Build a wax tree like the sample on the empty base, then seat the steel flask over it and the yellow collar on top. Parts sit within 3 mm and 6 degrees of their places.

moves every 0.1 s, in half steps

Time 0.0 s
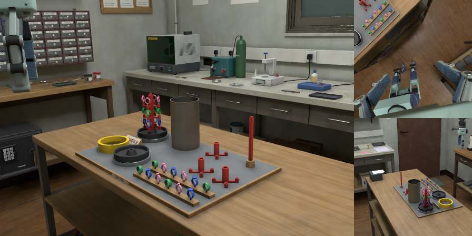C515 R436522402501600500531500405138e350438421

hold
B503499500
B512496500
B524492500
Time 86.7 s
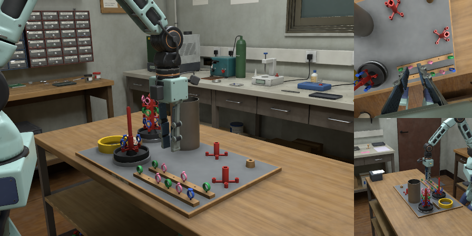C515 R495578478500600500568500426029e440449444

R537514379
R537514379500500500500
R537514386
R530520400
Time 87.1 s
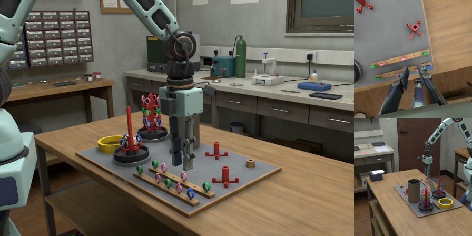C515 R503581453500600501568500427029e444449434

R523524423
R515526457
R506524481
R501514496
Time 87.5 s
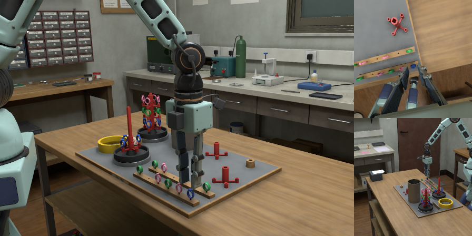C515 R507587442500600501568500427029e449451430

hold
hold
R500500500
hold
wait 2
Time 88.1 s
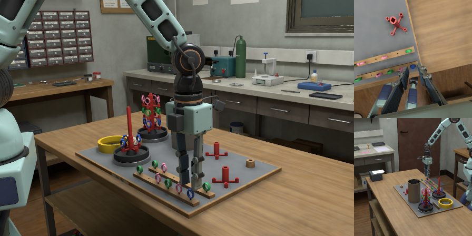C515 R507587441501600500568500426029e449451431

R500510500
R500520500500502500500
R500526500
R500526500
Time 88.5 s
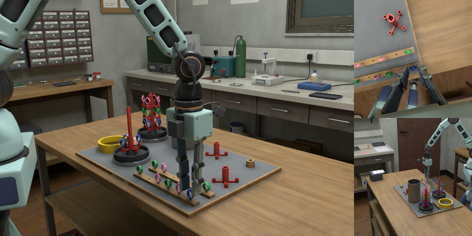C515 R507591442501600500567500426029e451453431

R500520500
R500514500
hold
hold
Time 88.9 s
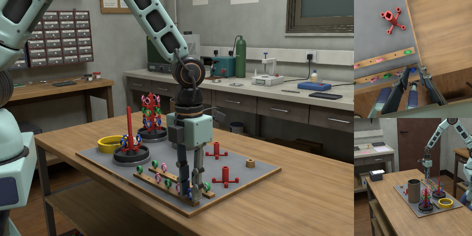C515 R507594442501600500567500426029e453454431

R500500500500500500492
hold
hold
hold
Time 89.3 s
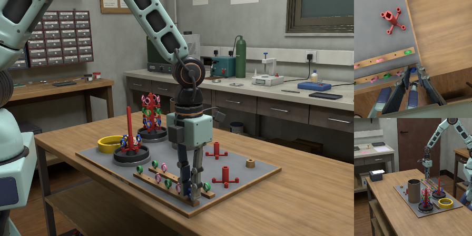C515 R507594442501600500567500426022e453454431

hold
hold
R499484502
R497468503
R491452516500498500500
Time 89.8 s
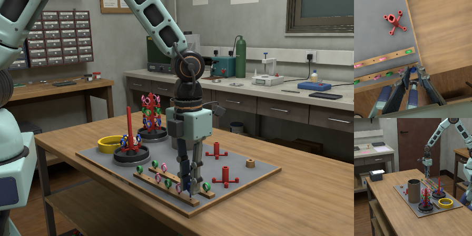C515 R506589442501600500567500426022e451453431

R479444533500494500500
R469448553500478500500
R458460569500460500500
R454476576500448500500
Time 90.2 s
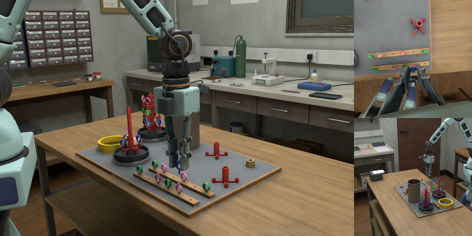C515 R499579454501600500581499442022e441447433

R453486578500442500500
R456490576500440500500
R456494576499440502500
R456496576500440500500
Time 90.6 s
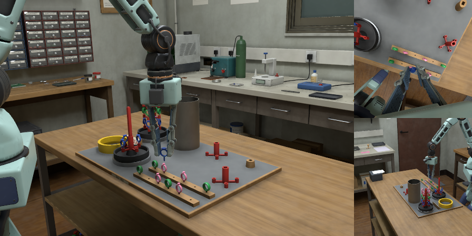C515 R489577471501600500599499483022e436445436

R455496578500440500500
R454496576500440500500
R453496578502438501500
R455496578502438501500
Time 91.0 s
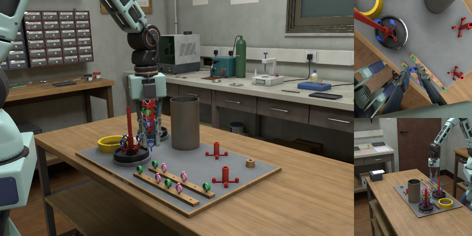C515 R478576488502600501596498529022e435445440

R455498578502440501500
R456498576500444500500
R457500573500450500500
R462506562502466501500
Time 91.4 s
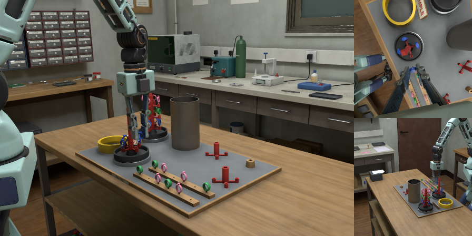C515 R469576504502600501577498564022e436447445

R471514548502484501500
R483518528502494501500
R492518512
R499510502
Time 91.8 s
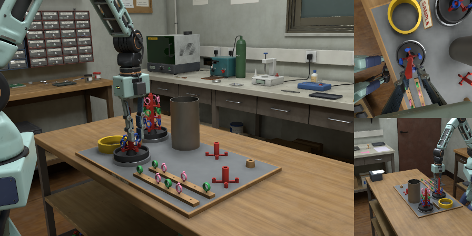C515 R465580509501600502574498567022e438449450

hold
hold
hold
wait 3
R500506500
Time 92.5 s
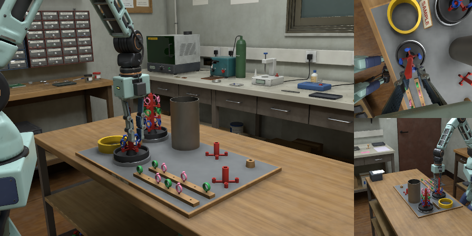C515 R466580509501600502574498567022e438449450

R500510500
R500512500
R500512500
R500512500
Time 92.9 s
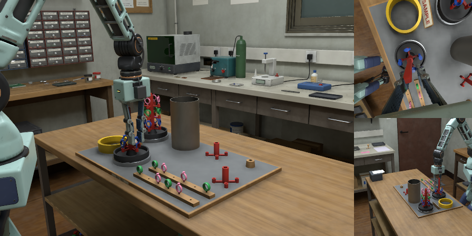C515 R466582509501600502574498567022e439450451

R500510500
R500506500501500498500
hold
hold
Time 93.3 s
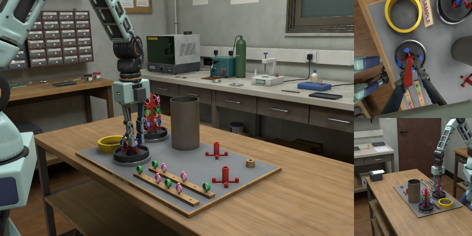C515 R466583509502600502574497567022e439451451

hold
hold
hold
hold
hold
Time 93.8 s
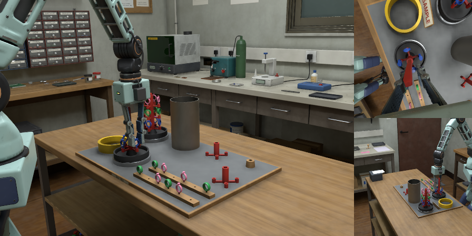C515 R466583509502600502574497567022e439451451

R500500500500500500513
hold
hold
hold
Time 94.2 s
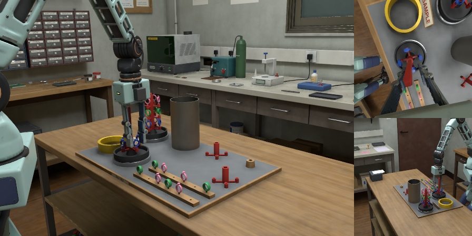C515 R466583509502600502574497567035e439451451

hold
hold
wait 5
R502500499498498501500
R503500497495496503500
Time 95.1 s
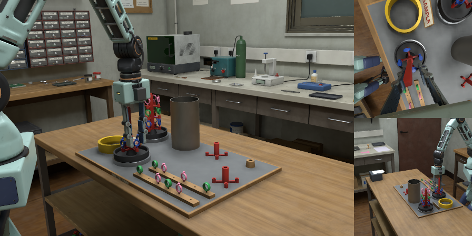C515 R466583509502600501574498568035e440451452

hold
hold
hold
hold
R500500500500500500486
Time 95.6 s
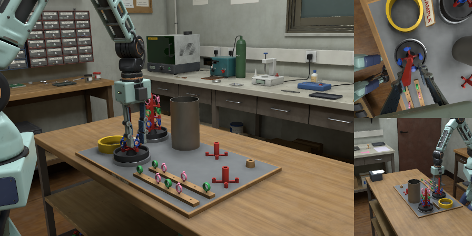C515 R466583509501600500573499569035e440451452

hold
hold
hold
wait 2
R500496500
